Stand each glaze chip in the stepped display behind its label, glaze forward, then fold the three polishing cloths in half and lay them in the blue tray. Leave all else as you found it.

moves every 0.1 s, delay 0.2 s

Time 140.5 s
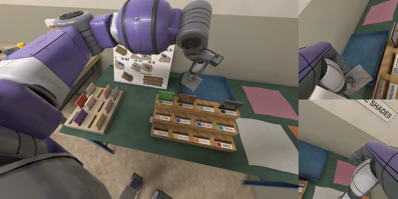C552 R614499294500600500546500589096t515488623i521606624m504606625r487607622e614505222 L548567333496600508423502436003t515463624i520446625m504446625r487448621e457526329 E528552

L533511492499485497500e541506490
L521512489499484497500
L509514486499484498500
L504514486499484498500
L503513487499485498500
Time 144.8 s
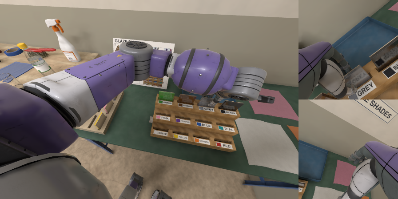C552 R614499294500600500546500589096t515488623i521606624m504606625r487607622e614505222 L570591322500600501471501404029t514475625i520432626m503431625r488434621e490540320 E528552

Lr500499500
hold
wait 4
L500493500
L500485500
L499476500500499500500
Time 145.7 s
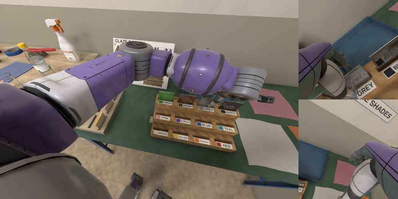C552 R614499294500600500546500589096t515488623i521606624m504606625r487607622e614505222 L570591322500600501471501404033t514477625i521429626m504430625r487429621e490540320 E528552

L495472500500498500500e498484503
L480478501500493500500e489487507
L464488502500488501500e481488510
L456496502500485502500e477480511
L454497502500484502500e476471510
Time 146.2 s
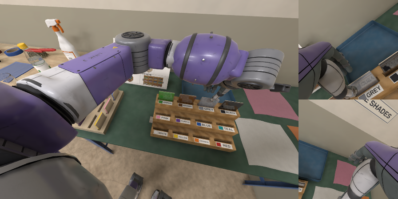C552 R614499294500600500546500589096t515488623i521606624m504606625r487607622e614505222 L566579322501600501476501403033t514477625i521429626m504430625r487429621e488534322 E528552

L454499502500485502500e477469507
L453499502500484502500e476467505
L454500502499484502500e478467502
L453501503499484502500e477467500
L454501502499484502500e477467498
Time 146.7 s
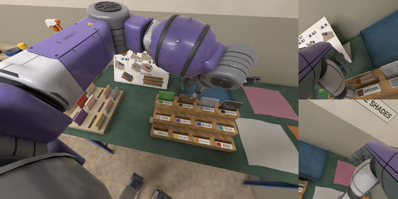C552 R614499294500600501546500589096t515488623i521606624m504606625r487607622e614505222 L542578323498600501505501400033t514477625i521429626m504430625r487429621e475520326 E528552

L454501502499484503500e477475498
L454503502499485503500e472489501
L453506503499485502500e470502502
L455508503499485502500e469504502
L454509503499484502500
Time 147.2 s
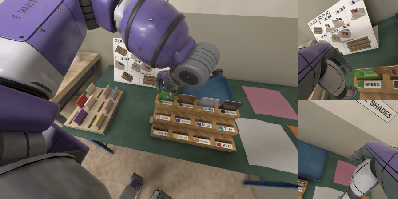C552 R614499294500600500546500589096t515488623i521606624m504606625r487607622e614505222 L516578324495600499534501406033t514477625i521429626m504430625r487429621e461506326 E528552

L454509503499484502500
L455509503499485501500
L456510502499486501500
L456512501499486502500e465509493
L455512501499486502500e464508490
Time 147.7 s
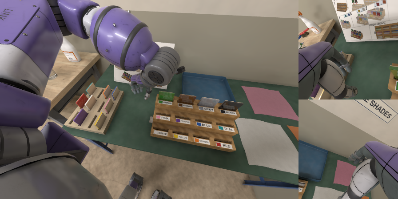C552 R614499294500600500546500589096t515488623i521606624m504606625r487607622e614505222 L490583325494600495560500420033t514477625i521429626m504430625r487429621e441510326 E528552

L455512502499486501500
L455513501499486501500
L455512499499487501500
L455511498500487501500
L456511497500488500500
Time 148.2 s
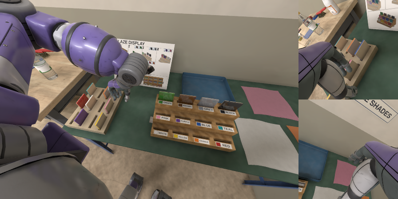C552 R614500294500600500546500589096t515488623i521606624m504606625r487607622e614506222 L466591326494599492579500438033t514477625i521429626m504430625r487429621e420517320 E528552

L455511496500488500500
L455511495500488500500e462520464
L456511494500489501500e465521461
L456510492501490501500e468518458
L456509490502491500500e472512456
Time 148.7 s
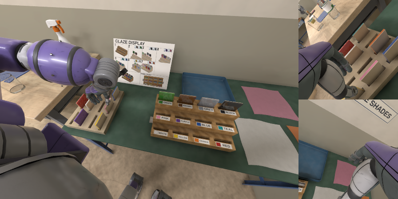C552 R614499294500600500546500589096t515488623i521606624m504606625r487607622e614505222 L441596324496599490591499459033t514477625i521429626m504430625r487429621e397526303 E528552

L456509488501492500500e475505455
L456508488501492500500
L459509489502492500500e486496460
L470515491501494500500
L481522494501496501500
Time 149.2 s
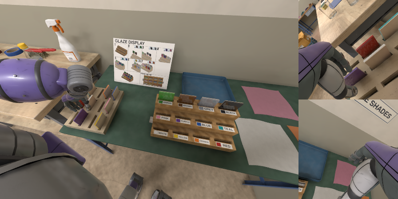C552 R614499294500600500546500589096t515488623i521606624m504606625r487607622e614505222 L417601318498600490597499475033t514477625i521429626m504430625r487429621e382531278 E528552

L492524498
L498522500500500500500
L500518500
L500512500
L501506500
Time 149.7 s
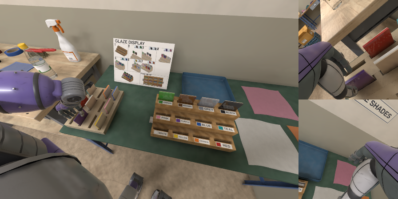C552 R614499294500600500546500589096t515488623i521606624m504606625r487607622e614505222 L407613315498600492598500481033t514477625i521429626m504430625r487429621e381530274 E528552

hold
L500500500
hold
Lt501496500i500504500m500503500r500503500
Lt501494500i500506500m500505500r500505500
Lt500494500i500506500m500505500
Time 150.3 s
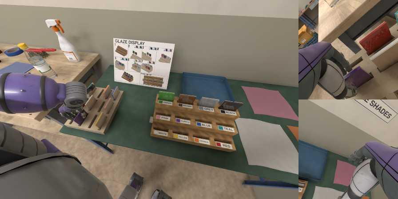C552 R614499294500600500546500589096t515488623i521606624m504606625r487607622e614505222 L407616315499600492598500481033t514477625i521430626m504430625r487429621e381530276 E528552

Lt500495500i500506500m500505500r500505500
Lt500495500i500506500m500505500r500505500
Lt500495500i500506500m500505500r500505500
Lt500495500i500507500m500505500r500505500
Lt500495500i500507500m500505500r500505500
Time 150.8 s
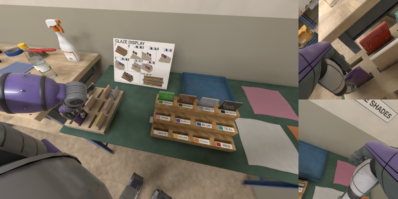C552 R614499294500600500546500589096t515488623i521606624m504606625r487607622e614505222 L407616315499600492598500481015t515469625i521439626m504438625r487437622e381530276 E528552

Lt500495500i500507500m500505500r500505500
Li500503499m500506500r500505500
Lt500500499i500502499m500506500r500505500
Lt500496498i500506498m500501499r500506500
Lt501486495i500508497m500501498r500508500
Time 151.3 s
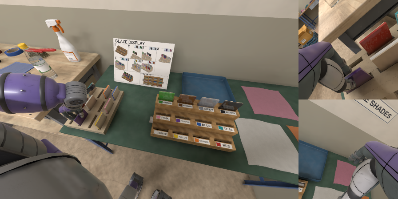C552 R614499294500600500546500589096t515488623i521606624m504606625r487607622e614505222 L407616316499600492598500481005t515465625i521446627m504445626r487445622e381530276 E528552

Lt502476492i499511496m500501498r500506500
Lt503472490i499513495m500505498r501504498
Lm500504498r501506497
Lt503474490i498512495
Lt502474490r501505498
hold
L500499500
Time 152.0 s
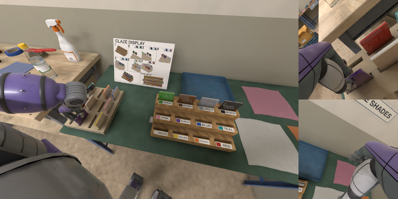C552 R614499294500600500546500589096t515488623i521606624m504606625r487607622e614505222 L407616316498600492598500481003t515466625i522449626m504448624r486449623e381530276 E528552

L500492500
L501484500
L500474500e495500484
L500466500e496502482
L502459501e496500484
L507458504499502500500e499496495
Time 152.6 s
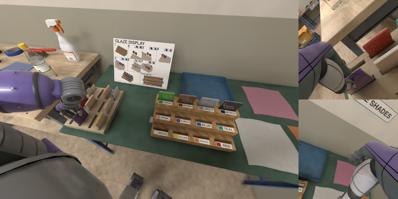C552 R614499294500600500546500589096t515488623i521606624m504606625r487607622e614505222 L407609316499600492598500481003t515466625i520449626m504448624r487449622e380530272 E528552

L521472512498506500500e505496519
L536488521497510501500
L542495526496512501500
L543497524496512500500i500511496m500502499r501505497
L544495517498514500500
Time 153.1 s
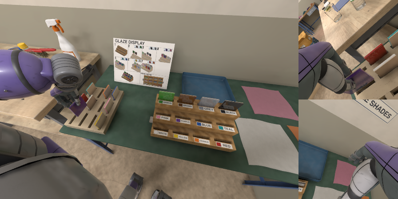C552 R614499294500600500546500589096t515488623i521606624m504606625r487607622e614505223 L416592321497599490596500473003t515466625i520449626m504448624r487449622e382529277 E528552

L547493510499516500500
L548492506499517500500
L547492504500517499500e529496533
L547492501500517499500e530493531
L547492499500517500500e534494531
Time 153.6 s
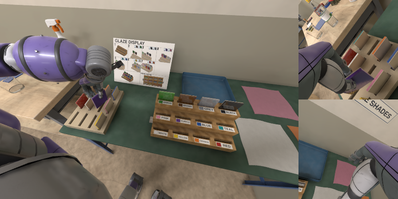C552 R614499294500600500546500589096t515488623i521606624m504606625r487607622e614505222 L441589329493599486585499447003t515466625i522448626m504448624r487450622e395529301 E528552

L548493496500517500500e538492530
L548492494500517499500e540485526
L547491493500517499500e542475523
L546493492500517499500e545469519
L545494490501517499500e545469515
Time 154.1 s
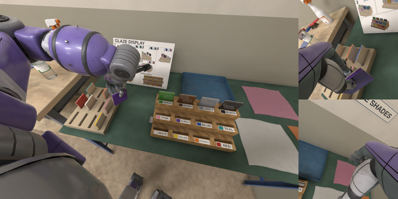C552 R614499294500600500546500589096t515488623i521606624m504606625r487607622e614505222 L467585328489599490563499422003t515466625i522448626m504448624r487450622e415524318 E528552

L544493488501517498500e544477510
L541496487500517499500e539489508
L542496488501517498500e537492506
L544499488501517498500e540494504
L545503488501517498500
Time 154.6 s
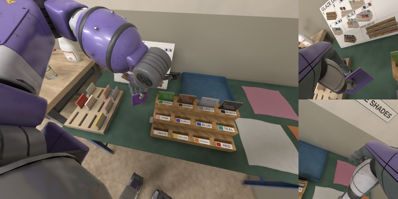C552 R614499294500600500546500589096t515488623i521606624m504606625r487607622e614505222 L492582322488599495535499406003t516466625i522448626m504448624r487450622e440511326 E528552

L545506488500517499500
L544506489500517499500
L544508490500517498500
L543510491501517498500e533504496
L541512492501516498500e532504494
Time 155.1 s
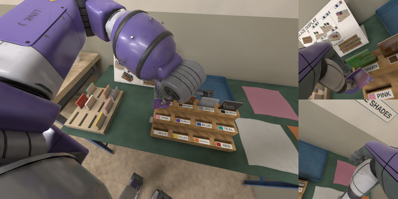C552 R614499294500600500546500589096t515488623i521606624m504606625r487607622e614505222 L517584316489599500503500400003t516466625i522448626m504448624r487450622e462511327 E528552

L539512493501514499500
L532510495500512499500
L526510496500510499500e514514498
L515511497500506499500
L506513499500502499500
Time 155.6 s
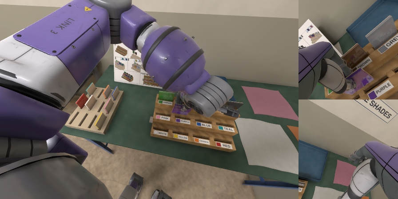C552 R614499294500600500546500589096t515488623i521606624m504606625r487607622e614505222 L538590312491600504474501403003t516466625i522448626m504448624r487450622e478514325 E528552

L502508500
hold
hold
hold
L500500501499499500500t501474490r501505497
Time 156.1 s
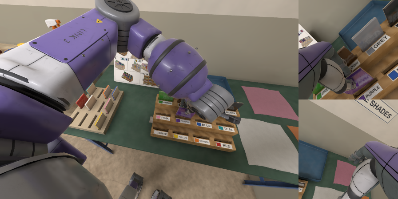C552 R614499294500600500546500589096t515488623i521606624m504606625r487607622e614505222 L543594311492600504469502405003t516466625i522448626m504448624r487450622e481519325 E528552

L500501501497498499500
L500502501496496499500
L500503502496495499500
L500504501496497500500
L500504500498499500500
L500504500
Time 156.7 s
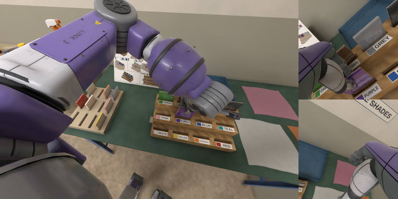C552 R614499294500600500546500589096t515488623i521606624m504606625r487607622e614505222 L543595312494600499474497403003t515466625i522448626m504448624r487450621e479520325 E528552

L500505500
L500505500
L500505500
L500505500
L500505500
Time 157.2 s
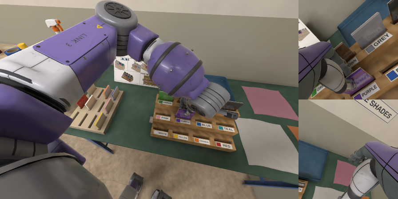C552 R614499294500600500546500589096t515488623i521606624m504606625r487607622e614505222 L543598311494600497475495403003t515466625i522448626m504448624r487450621e479522325 E528552

L500505500
L500505500
L500505500
L500505500
L500504500
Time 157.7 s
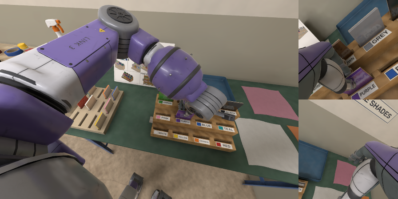C552 R614499294500600500546500589096t515488623i521606624m504606625r487607622e614505222 L543601312494600497475495403003t515466625i522448626m504448624r487450621e480524325 E528552

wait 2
L500500500
hold
Lt500473489m501502499
hold
Lt500477491i498510496r501504498
Lt500490498i499504499m500501500r501502499
Lt500501500i500499500m499500500r500499500
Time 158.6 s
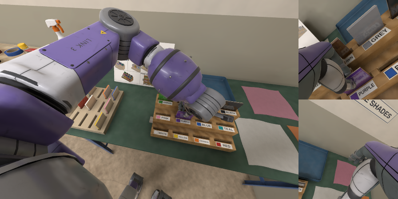C552 R614499294500600500546500589096t515488623i521606624m504606625r487607622e614505222 L543602311494600497475495403003t515466625i522448626m504448624r487450621e480525325 E528552

Lt500501500m499499500
Lt500501500i500498501m499498500r500498500
Lt500501499i500497501m500496500r500497500
Lt500503499i500493501m500493500r500495500
Lt500507499i500491499m500488501r500488500
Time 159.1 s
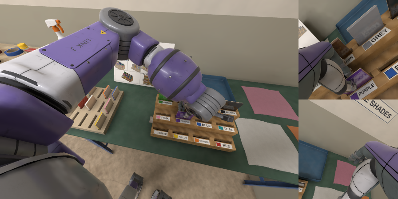C552 R614499294500600500546500589096t515488623i521606624m504606625r487607622e614505222 L543602311494600497475495403006t515469626i522448626m504448623r487449621e480525325 E528552

Lt500504500m500484503r500491500
Lt500500499i500492499m500481504r500492500
Lt500497500i500495499m501480505
Lm501480505
Lm501479505
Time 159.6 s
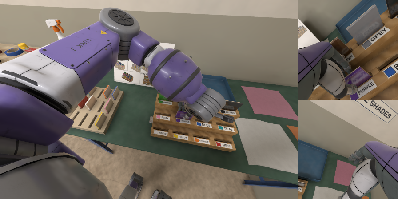C552 R614499294500600501546500589096t515488623i521606624m504606625r487607622e614505223 L543602311494600497475495403018t515474625i522438626m504444621r487437621e480525326 E528552

L502501505m500478505
Lm500477506
Lm500476506
Lm500475506
Lm500474505
L502496507m500473505
L502490507m500473504
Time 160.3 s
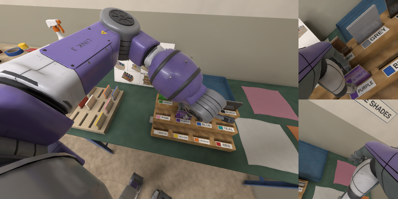C552 R614499294500600501546499589096t515488623i521606624m504606625r487607622e614505223 L543602310493600497476496403019t515471625i522436625m504439624r487435621e480525326 E528552

L501481506m500475504
L498474504m499483502
L489472505499506500500m499497501
L477475508499512500500t500504500i499495500m499501499r500495500e463478506
L470480510499515500500t500506500i499494500m500507498r500494500
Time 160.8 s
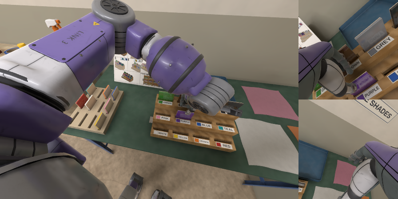C552 R614499294500600500546500589096t515488623i521606624m504606625r487607622e614505222 L542592312494600497474496403031t515471625i522436625m504414629r487435621e478521326 E528552

L469483511499516500500i500495500m500512497
L468486512499517501500m501512498
L468490512499517501500
L468493513499516500500e443497492
L468495513500516500500m500502500e445499488
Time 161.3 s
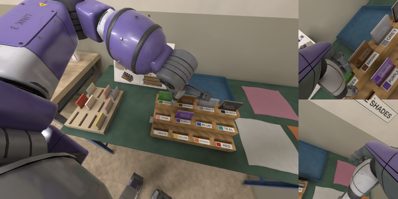C552 R614499294500600500546500589096t515488623i521606624m504606625r487607622e614505222 L526582318493600498447494415033t515477625i521430625m504427626r487429621e452513328 E528552

L467498513500516500500e446503484
L466501513499516500500e447508480
L465504512500516500500
L464507512500517500500
L462511511500517501500
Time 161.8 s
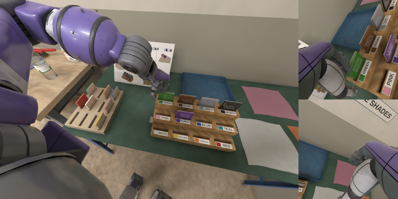C552 R614499294500600501546500589096t515488623i521606624m504606625r487607622e614506222 L508581325493600499424494435032t515477625i521430625m504430626r487429621e422514320 E528552

L461512510501516500500
L459513508501517500500
L458514507501517500500
L457515507501516500500
L457516506502516500500
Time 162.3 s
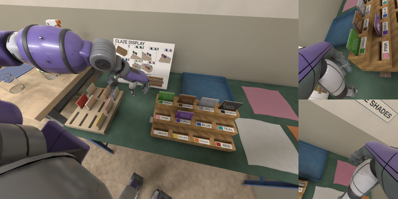C552 R614499294500600500546500589096t515488623i521606624m504606625r487607622e614505222 L486587330494600503408495462032t515477625i521430625m504430626r487429621e397524303 E528552

L457516506502517499500
L456517505501517499500e485513471
L456516505501517499500e489513476
L457516505501517499500e493507484
L459516505501516500500
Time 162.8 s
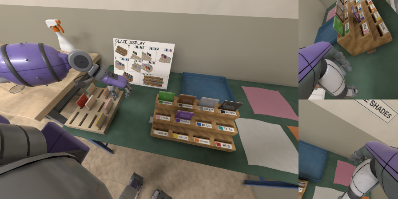C552 R614499294500600500546500589096t515488623i521606624m504606625r487607622e614505222 L462596333498600506400498492032t515477625i521430625m504430626r487429621e385532285 E528552

L459517505501515500500
L468520504501512499500
L481525502501507500500
L491526501501504501500e503493511
L497523501e505492513
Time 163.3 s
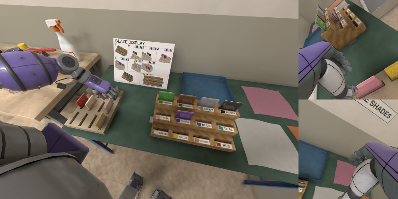C552 R614499294500600500546500589096t515488623i521606624m504606625r487607622e614505222 L442606336502600508401501517032t515477625i521430625m504430626r487429621e383534280 E528552

L500518500e504496510
L500513500e503498507
L500507500
L500502500
hold
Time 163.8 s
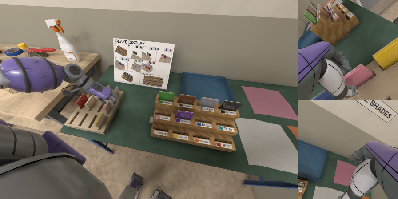C552 R614499294500600500546500589096t515488623i521606624m504606625r487607622e614505222 L441616336501600509402500520032t515477625i521430625m504430626r487429621e385532285 E528552

hold
L500498497
L500496495
L499497496
hold
hold
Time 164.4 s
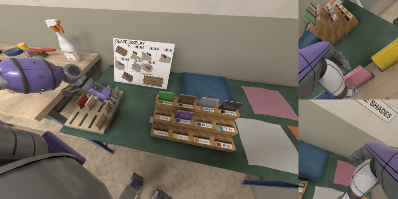C552 R614499294500600500546500589096t515488623i521606624m504606625r487607622e614505222 L441616334501600509402500519032t515477625i521430625m504430626r487429621e384532284 E528552

hold
Lt500494500i500505500m500506500r500504500
hold
Lt500494500i500505500m500506500r500504500
Lt500495500i500505500m500506500r500504500
Lt500495500i500505500m500506500r500504500
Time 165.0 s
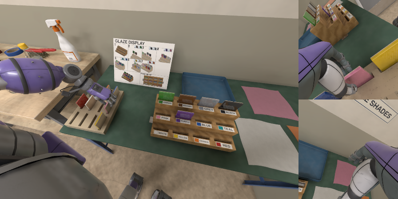C552 R614499294500600500546500589096t515488623i521606624m504606625r487607622e614505222 L441616334501600509402500519023t515472625i521434625m504435626r487433621e384532283 E528552

Lt500495500i500505500m500506500r500504500
Lt500495500i500505500m500506500r500504500
Lt500495500i500505500m500506500r500504500
Lt500495500i500505500m500506500r500504500
Lt500499500i500505500m500501499r500504500
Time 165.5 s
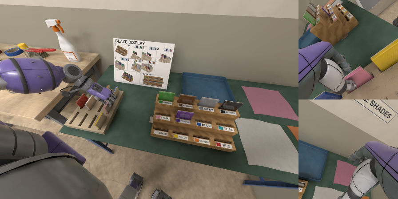C552 R614499294500600500546500589096t515488623i521606624m504606625r487607622e614505222 L441616334501600509402500519008t515465625i521441625m504444626r487438621e384532283 E528552

L500500500i500506500r500504500
Lt500493498i500502499m500504498r500507500
Lt501484495i499505497m500507498r500509500
Lt502476491i499509495m500508497
Lt502474490i499511495m500508496r501504499
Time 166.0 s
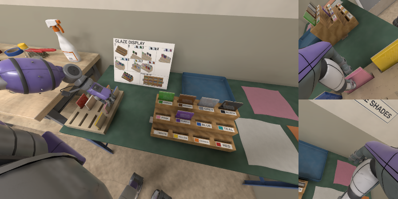C552 R614499294500600500546500589096t515488623i521606624m504606625r487607622e614505222 L441615334501600509402500519005t515465625i522445626m504446626r487446622e384532283 E528552

Lr501506498
Li499510496
L500500500499499500500t502476490
Lr502506497
hold
L500496500
L500489500
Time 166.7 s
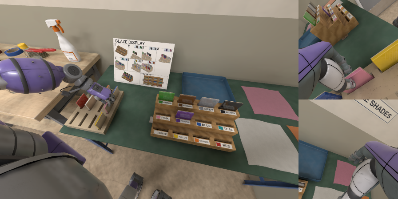C552 R614499294500600500546500589096t515488623i521606624m504606625r487607622e614505222 L441615334501600508402500519003t515464625i521446625m503446626r487447623e384532284 E528552

L500480500
L500471500
L501464500
L502458500500499500500i499513495r500502499
L510463499500495500500
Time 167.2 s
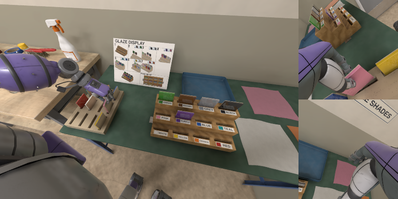C552 R614499294500600500546500589096t515488623i521606624m504606625r487607622e614505222 L441607334501600508402500519002t516463625i521445625m503447625r488450621e383531280 E528552

L522478498500489501500
L531489498500484502500
L533493497500483502500
L533494497500483502500t499477491m501507497
L532495497500484502500
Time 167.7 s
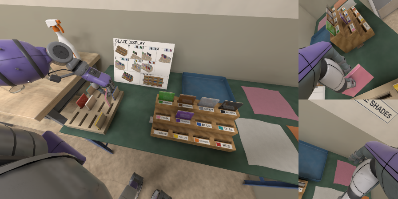C552 R614499294500600500546500589096t515488623i521606624m504606625r487607622e614505222 L449592334498600508400498504002t517463625i521444626m503447625r488450621e382530277 E528552

L533494497500484502500
L533494497500483502500
L533494497499483502500
L533495497499483501500
L532496496499483501500
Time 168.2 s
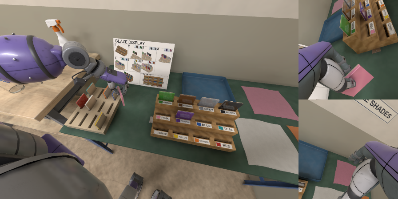C552 R614499294500600500546500589096t515488623i521606624m504606625r487607622e614505222 L467589332491599507404493473002t516463625i521444626m503447626r488450621e385529286 E528552

L533496496499482501500
L532496496499483501500e527495534
L532498495499483501500e533493535
L532499494500483501500t498478491m501508496
L533499493500483501500
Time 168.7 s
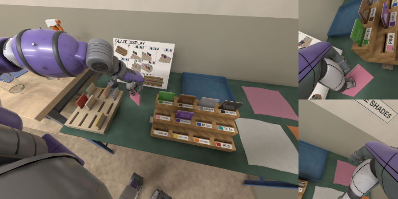C552 R614499294500600500546500589096t515488623i521606624m504606625r487607622e614505222 L485587330486599501417489445002t516463625i521444626m503447626r488450621e397527303 E528552

L531500492500483500500
L529502489501483498500
L528504486502483498500
L528504485503484498500e549503520
L526504486504485497500e547503516
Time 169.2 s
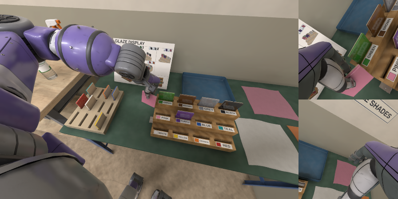C552 R614499294500600500546500589096t515488623i521606624m504606625r487607622e614505222 L502587325486599497439489421002t516463625i521444626m503447626r488450621e419526320 E528552

L522506487505486497500e544506512
L518506488505488497500e540508508
L515505490505491498500
L511508493503493499500
L506512496501496499500t497478491m502508496
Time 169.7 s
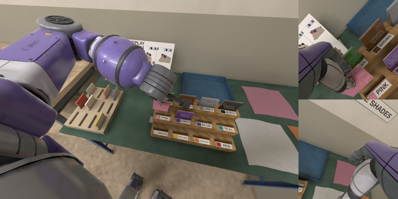C552 R614499294500600500546500589096t515488623i521606624m504606625r487607622e614505222 L515589318491600502463499407002t516463625i521444626m503447626r488450621e443528328 E528552

L502511498
hold
hold
hold
L501500500
